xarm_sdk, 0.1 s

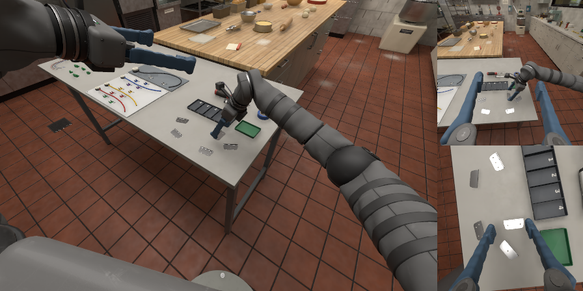R 632 138 56, 15 38 -91, 92 -38 -1, 71. L 467 220 412, 83 -40 -39, -48 -86 -14, 124. Camera 96 19 565, 65 16 -75, 23 -97 0
right.set_servo_cartesian([631.8, 137.8, 56.2, -179.5, -24.3, 67.4])
right.set_gripper_position(490)
left.set_servo_cartesian([467.1, 219.7, 412.0, -159.7, -65.6, -47.8])
left.set_gripper_position(850)

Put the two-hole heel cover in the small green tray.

right.set_servo_cartesian([640.8, 151.4, 41.3, -179.9, -23.6, 66.9])
left.set_servo_cartesian([467.0, 219.6, 412.1, -159.7, -65.7, -47.9])
